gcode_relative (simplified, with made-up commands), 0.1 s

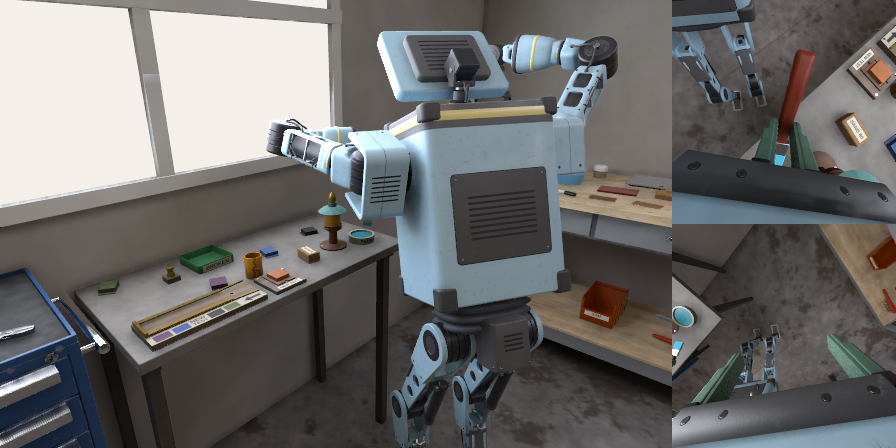R 398 -312 416, 0 0 -100, 0 -100 0, 110. L 314 166 157, -45 20 -87, 40 92 0, 17. Base. Camera -920 588 584, 91 -24 -34, -26 -97 -3

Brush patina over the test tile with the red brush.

T2 G91 G1 X-14.6 Y16.4 Z1.4 A-0.2 B-0.1 C3.6 S7.8
